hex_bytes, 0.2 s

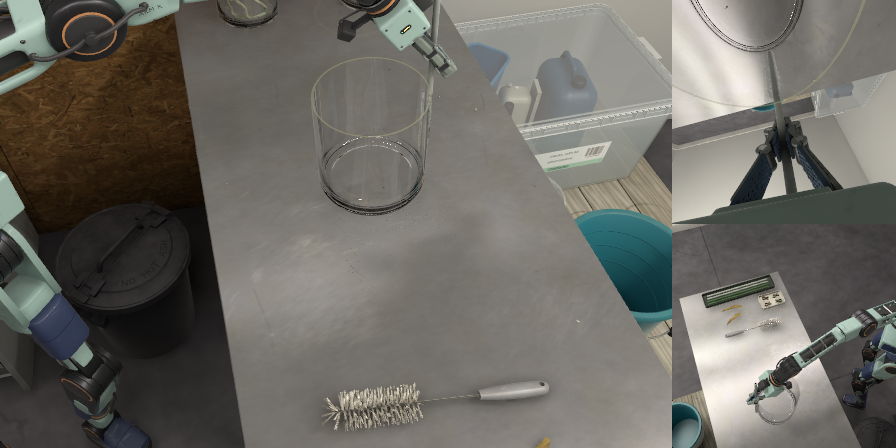R 184 682 890, 60 78 17, -26 -1 97, 5. Camera 926, 0 78 63, 100 -1 0

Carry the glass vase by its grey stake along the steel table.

7DE7EA8AA80A7A87F7FF3
